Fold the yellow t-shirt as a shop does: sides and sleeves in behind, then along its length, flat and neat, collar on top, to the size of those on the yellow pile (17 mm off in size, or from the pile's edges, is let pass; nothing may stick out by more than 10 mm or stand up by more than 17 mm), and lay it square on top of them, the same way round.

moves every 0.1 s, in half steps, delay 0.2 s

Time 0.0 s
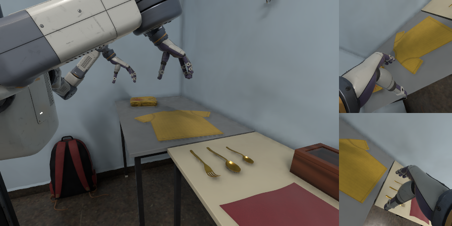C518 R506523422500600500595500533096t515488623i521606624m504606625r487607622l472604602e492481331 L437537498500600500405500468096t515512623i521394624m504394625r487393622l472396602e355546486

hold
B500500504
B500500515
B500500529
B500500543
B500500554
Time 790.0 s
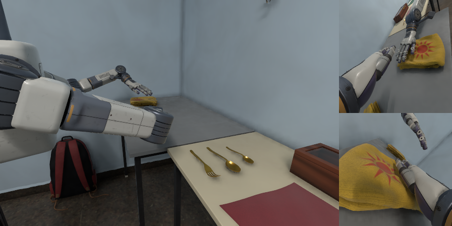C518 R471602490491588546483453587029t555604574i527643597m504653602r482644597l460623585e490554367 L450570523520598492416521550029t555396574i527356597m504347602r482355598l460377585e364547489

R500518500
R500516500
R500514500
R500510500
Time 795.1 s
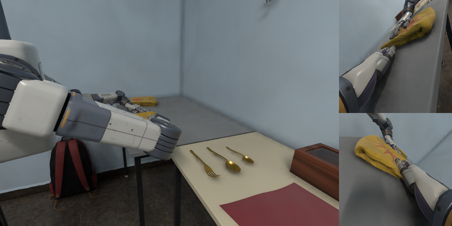C518 R477607478489588547481452585029t556604575i527643597m504653602r482644597l460623585e495558356 L447607525532593483419536545029t555396574i527356597m504347602r482355598l460377585e369561482

L506500495500506500500
Rt499500501 L505500496500504500500
Rt495502501 L505500496
Rt499500501 L504502495
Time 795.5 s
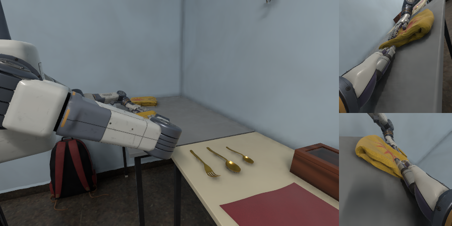C518 R477607478489588547480452585031t558602574i527643597m504653602r482644597l460623585e495558356 L449607524532593481420537548029t555396574i527356597m504347602r482355598l460377585e371561482

Rt499500501 L502502497
hold
Rt501499501 L500500500
Rt502499500
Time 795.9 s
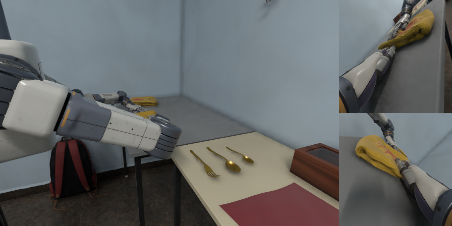C518 R477607478489588547480452585029t556604575i527643597m504653602r482644597l460623585e495558356 L449607523532593481420537548029t555396574i527356597m504347602r482355598l460377585e371561482

hold
Rt501499501
hold
Rt500499501
hold
R502500501
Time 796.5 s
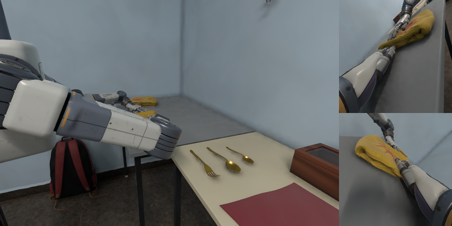C518 R477607478489588547480452585029t556604574i527643597m504653602r482644597l460623585e495558356 L449607523532593481420537548029t555396574i527356597m504347602r482355598l460377585e371561482

R502490501
R499478502e514472505
R498470506
R496468509500502500500
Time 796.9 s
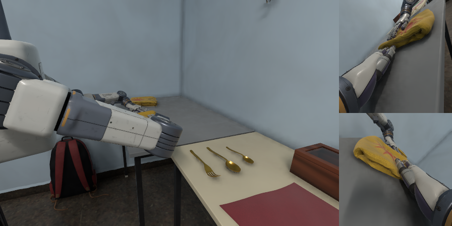C518 R477605478489588546480452586030t556603575i527643597m504653602r482644597l460623585e497556356 L449607523532593481420537548029t555396574i527356597m504347602r482355598l460377585e371561482

R493470512t499501500
R494470515
R490476517498502499500t499501499
R491480518
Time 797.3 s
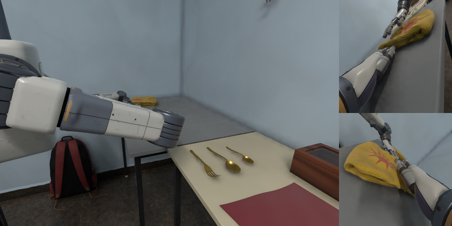C518 R476599481490588547481452586030t556603575i527643597m504653602r482644597l460623585e498551359 L449607523532593481420537548029t555396574i527356597m504347602r482355598l460377585e371561482

R490486520
R490490520
R491494518499502502500
R491498518
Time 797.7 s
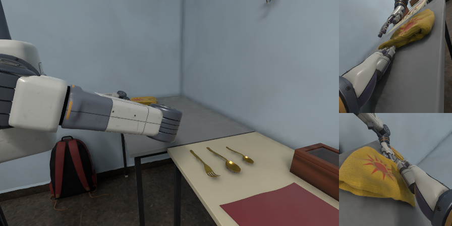C518 R473595485491588546482453586029t555604574i527643597m504653602r482644597l460623585e496549363 L449607523532593481420537548029t555396574i527356597m504347602r482355598l460377585e371561482

R495504514
R494506511
R498506509498502499500
R498508506
